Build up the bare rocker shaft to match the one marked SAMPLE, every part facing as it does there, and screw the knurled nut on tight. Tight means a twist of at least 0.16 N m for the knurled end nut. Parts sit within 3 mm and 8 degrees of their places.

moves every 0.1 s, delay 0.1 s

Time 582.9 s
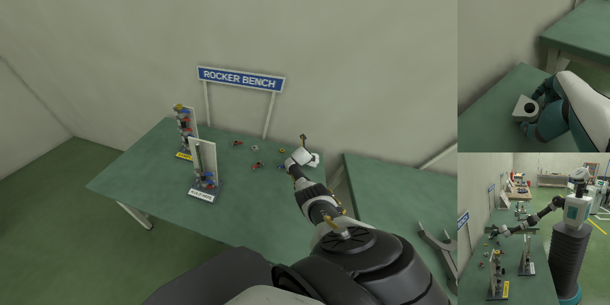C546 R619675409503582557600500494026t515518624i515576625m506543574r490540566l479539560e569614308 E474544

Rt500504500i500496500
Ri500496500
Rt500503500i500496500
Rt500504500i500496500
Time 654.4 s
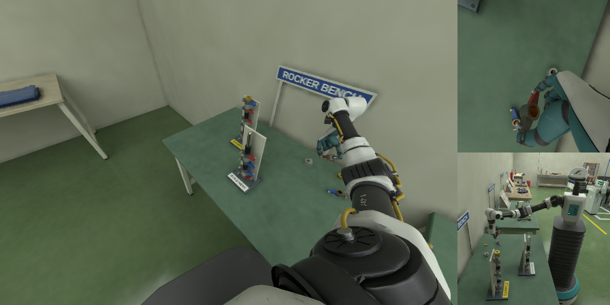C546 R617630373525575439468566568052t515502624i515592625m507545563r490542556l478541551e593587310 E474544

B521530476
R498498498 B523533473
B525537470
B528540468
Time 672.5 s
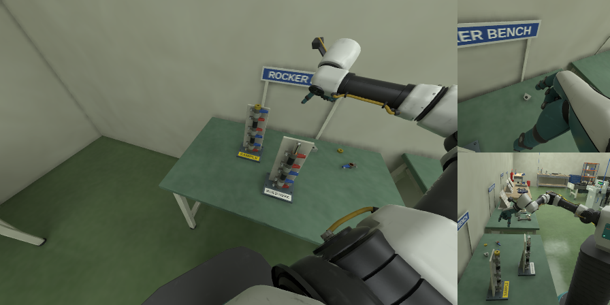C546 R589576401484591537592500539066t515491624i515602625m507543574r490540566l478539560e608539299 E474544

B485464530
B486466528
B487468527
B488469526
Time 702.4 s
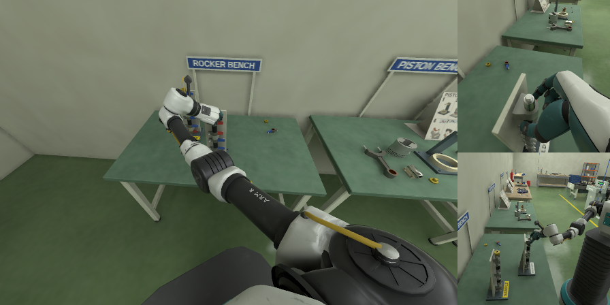C546 R484608410504581559600501492028t515517624i515576625m507544568r490542560l478540555e492586315 E474544

R499494492m500500505r500500504l500500503
R499489485t500495500i500506500m500500504r500500502l500500502
R500484476500500499500t500483500i500518500r500500502l500500502
R505484471498500498500t500473499i500528499
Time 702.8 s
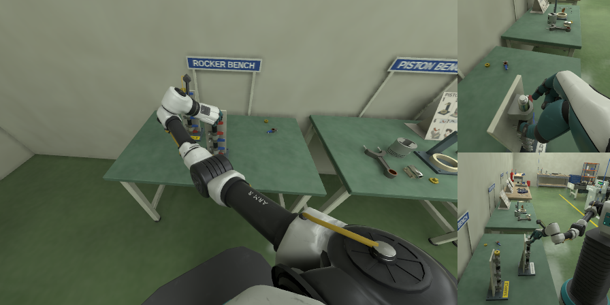C546 R484604405504581559600501492037t515511625i515583626m507544574r490541564l478539559e491591312 E474544

R521500473494501497500t500477498r500499501
R538518480489502495500r500499501
R550530486487501494500
R552531490488500493500r500500501
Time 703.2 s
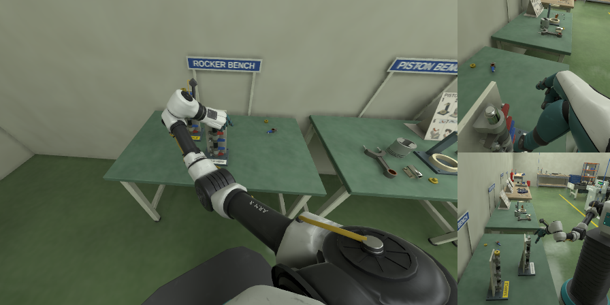C546 R498610397510587548599494491070t515489623i515603624m507544574r490540565l478539559e497602309 E474544

R553531492489500493500
R553529493489500492500
R554528496490499492500
R554527499492498492500
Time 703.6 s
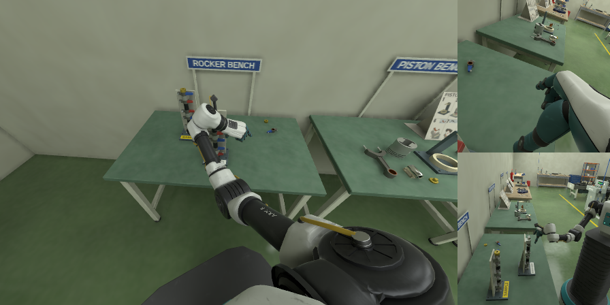C546 R517622394518592536598483494070t515488623i515603624m507544574r490540566l478539559e507610308 E474544

R556526503494498492500
R556524505495498493500
R557522508496498493500
R556520510497498493500
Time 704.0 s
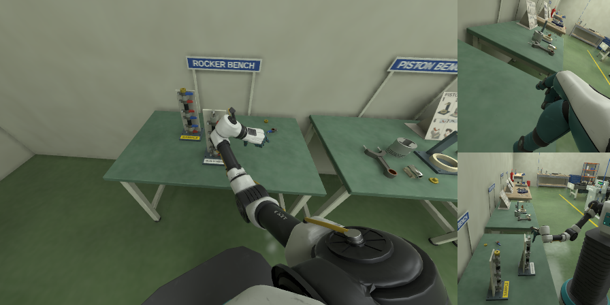C546 R544635397528592528596472499070t515488623i515603624m507544574r490540566l478539559e527619308 E474544

R556519512498498493500
R557518513499498494500
R559516513501498496500
R559515513502498497500
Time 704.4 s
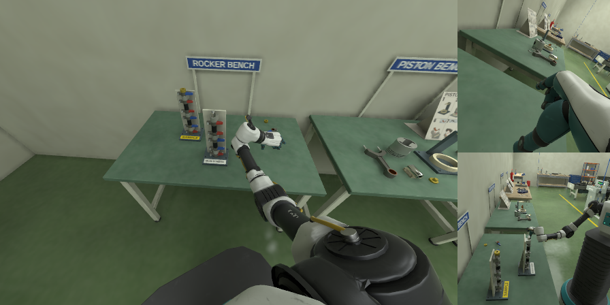C546 R568643403534590527593464502070t515488623i515603624m507544574r490540566l478539559e541619310 E474544

R560514512503499498500
R559512511504500499500
R560511509505500500500
R559509507506501501500
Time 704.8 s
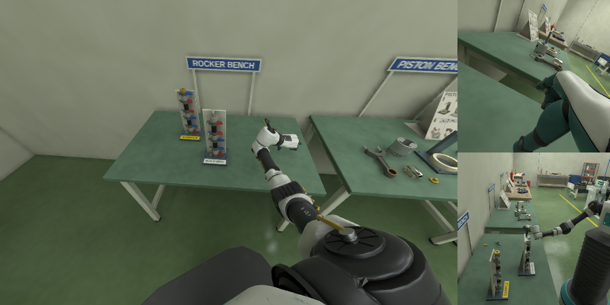C546 R593649408535588531593462501070t515488623i515603624m507544574r490540566l478539559e554616312 E474544

R551507503506501502500
R540504501506501502500
R529502499504501502500
R518500499503501502500
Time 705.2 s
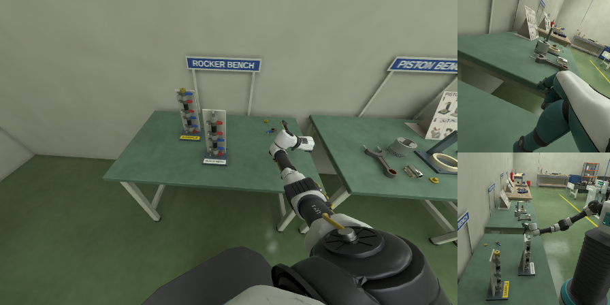C546 R611653410533587537594465497070t515488623i515603624m507544574r490540566l478539559e562612313 E474544

R508498499
R502498498
hold
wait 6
B499498502
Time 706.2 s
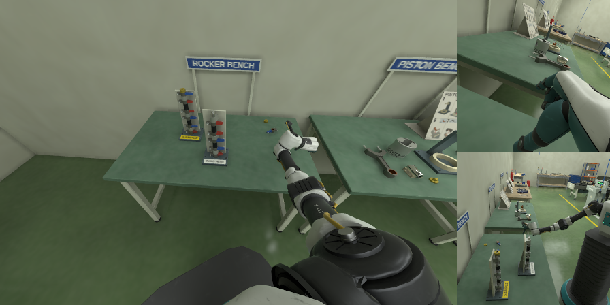C546 R614653410533587538594466496070t515488623i515603624m507544574r490540566l478539559e564612313 E474544

B499494508
B498488515
B497483522
B496478528
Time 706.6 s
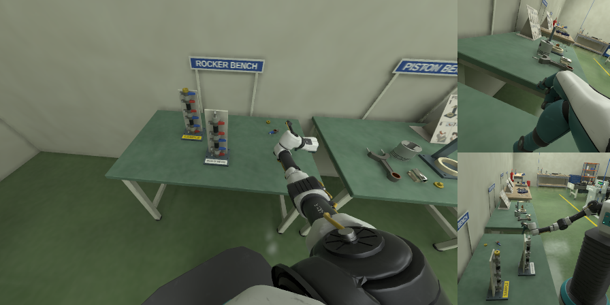C546 R614653411533587538594466496070t515488623i515603624m507544574r490540566l478539559e564612313 E474544

B495473534
B494468540
B494464545
B493461549
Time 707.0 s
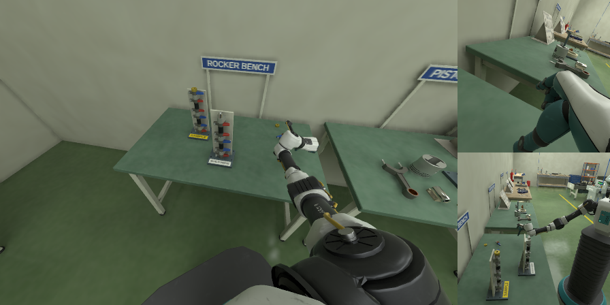C546 R614653410533587538594466496070t515488623i515603624m507544574r490540566l478539559e563612312 E474544

B493458554
B493455557
B493453560
B492451561
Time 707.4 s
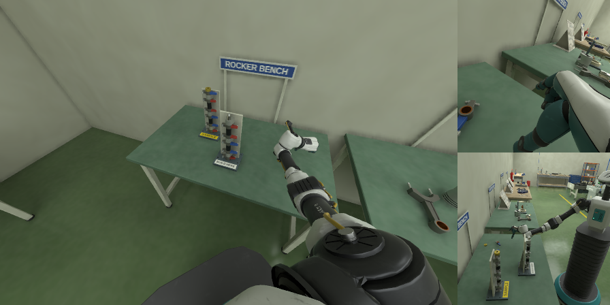C546 R614653411533587538594466496070t515488623i515603624m507544574r490540566l478539559e563612311 E474544

B492451561
B493452561
B493453560
B493454559
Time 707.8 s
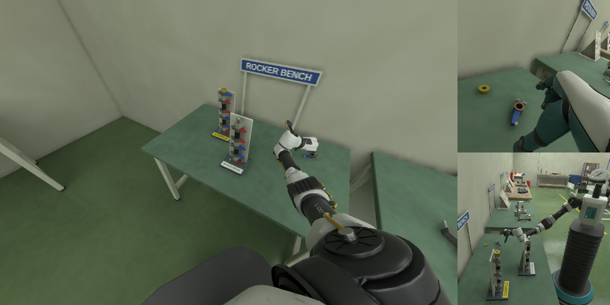C546 R613653410533587538594466496070t515488623i515603624m507544574r490540566l478539559e563612313 E474544

B493455557
B493457554
B493461549
B494465544
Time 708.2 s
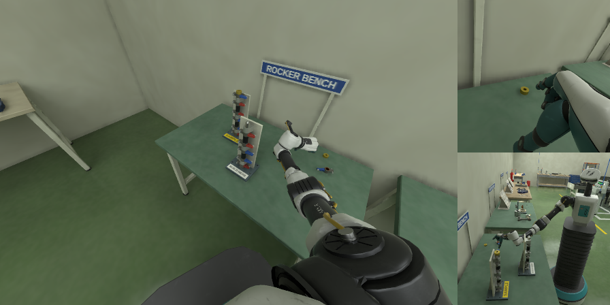C546 R613653410533587538594466496070t515488623i515603624m507544574r490540566l478539559e563612313 E474544

B495469539
B495473534
B496478528
B497483522
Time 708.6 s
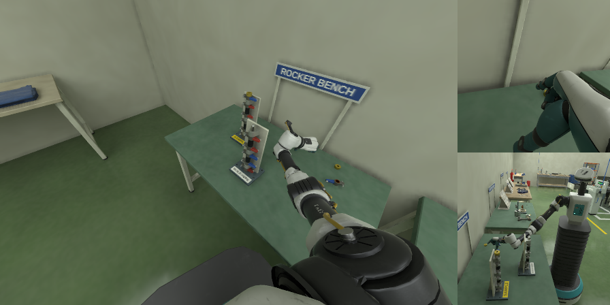C546 R613653410533587538594466496070t515488623i515603624m507544574r490540566l478539559e563612313 E474544

B498488515
B498494509
hold
hold
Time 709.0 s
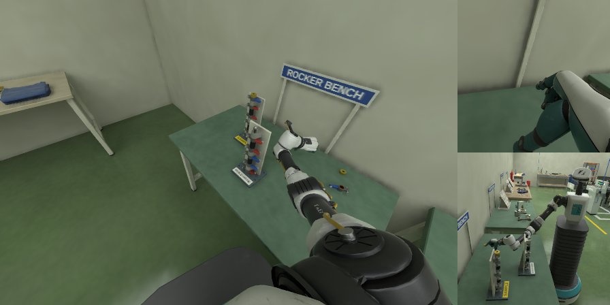C546 R613653410533587538594466496070t515488623i515603624m507544574r490540566l478539559e563612312 E474544

hold
hold
hold
hold
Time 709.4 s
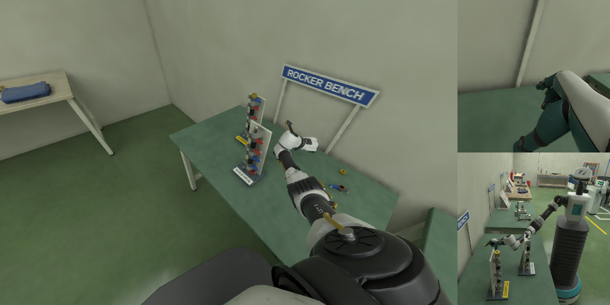C546 R614653410533587538594466496070t515488623i515603624m507544574r490540566l478539559e564612313 E474544

hold
hold
hold
hold
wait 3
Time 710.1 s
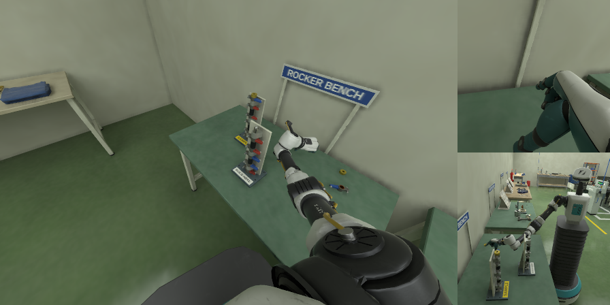C546 R614653410533587538594466496070t515488623i515603624m507544574r490540566l478539559e564612313 E474544

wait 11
R504500493499501501500
R510503486498503503500
R518505477497505505500
R524505469495506508500
R531507461493508510500
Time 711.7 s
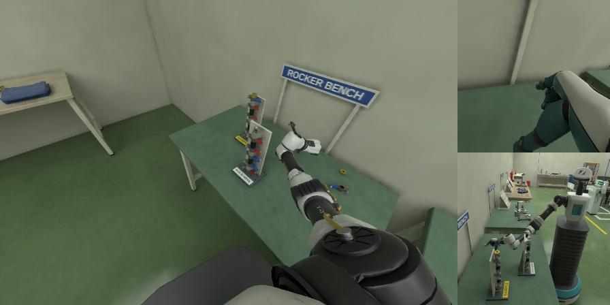C546 R619655404530589533595471493070t515488623i515603624m507544574r490540566l478539559e571613308 E474544

R536507455492509512500
R537508451491508513500
R536508450490508513500
R534508449490508512500
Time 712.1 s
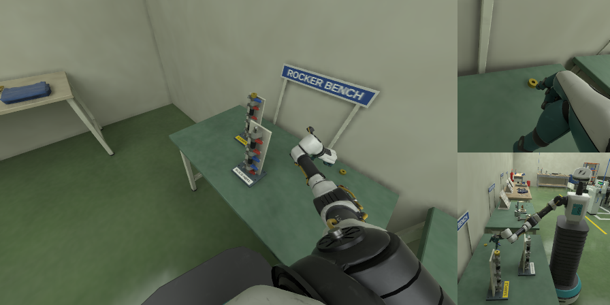C546 R633660385517597520598486484070t515488623i515603624m507544574r490540566l478539559e589609298 E474544

R531506451490509512500
R524505456490508510500
R518504463491507508500
R511505474494505505500
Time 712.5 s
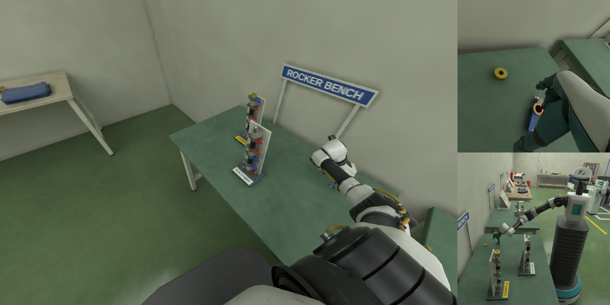C546 R645664366504600505597498474070t515488623i515603624m507544574r490540566l478539559e603598291 E474544

R507504485497503503500
R502503492
R500500496499501500500
hold
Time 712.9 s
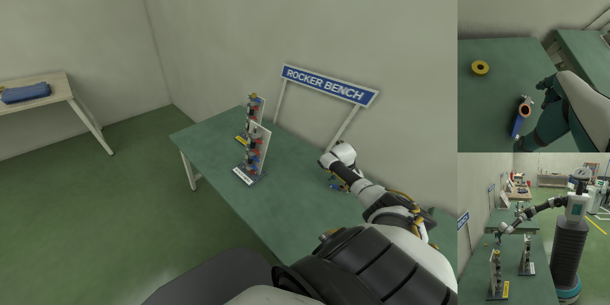C546 R648666361500600501595500470070t515488623i515603624m507544574r490540566l478539559e604597290 E474544

hold
hold
R499497499
R498497500
hold
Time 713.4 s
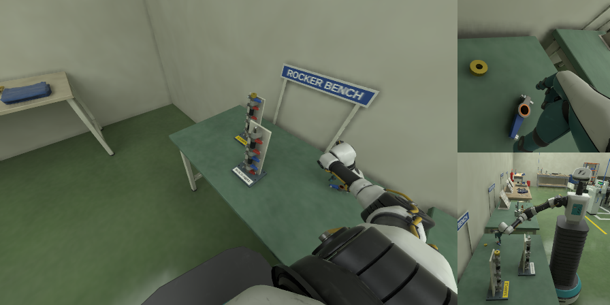C546 R647666361500600500595500470070t515488623i515603624m507544574r490540566l478539559e603597290 E474544

hold
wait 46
R499503498
R498510498
R498515497
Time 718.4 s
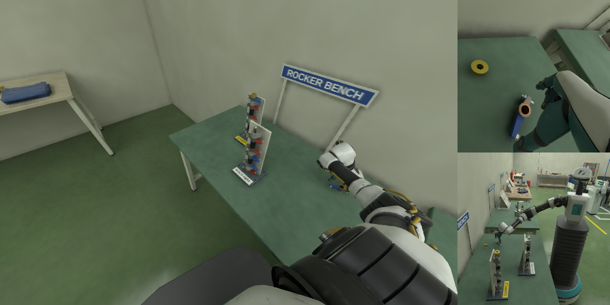C546 R647666361500600500595500470070t515488623i515603624m507544574r490540566l478539559e603598291 E474544

R498516498
R498514498500500500500
R498511499
R499504499
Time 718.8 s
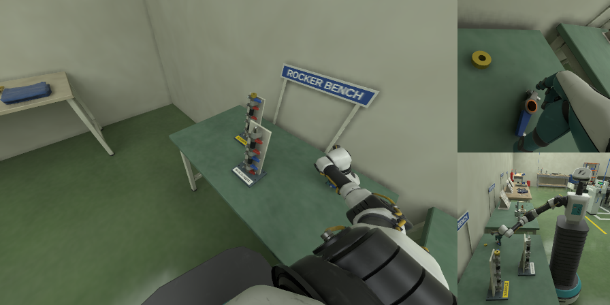C546 R647674361500600500595500470070t515488623i515603624m507544574r490540566l478539559e598604292 E474544

hold
hold
hold
hold
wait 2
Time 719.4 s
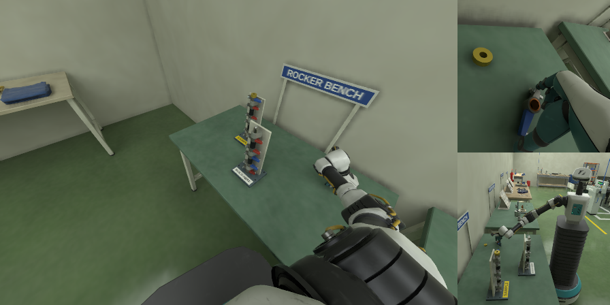C546 R647675361500600500595500470070t515488623i515603624m507544574r490540566l478539559e596605293 E474544

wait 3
Rt500511502i500495501
hold
Ri500496500
Rt500504501i500501500
Rt500511502i500494502m500500499r500500498l500500499
Rt500519502i500487502m500500497r500500497l501500497
Rt501521502i501482503
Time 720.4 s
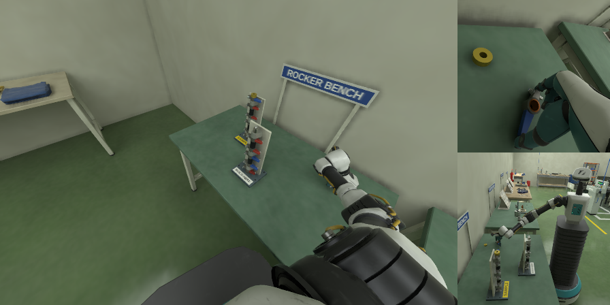C546 R647675361500600500595500470061t515495624i515599626m507544574r490540566l478539559e596605293 E474544

R499498498t501521501m500500497r500500497
Ri501482502m500500497r500500497l501500498
Rm500500497l500500498
Rm500500497r500500497l500500498
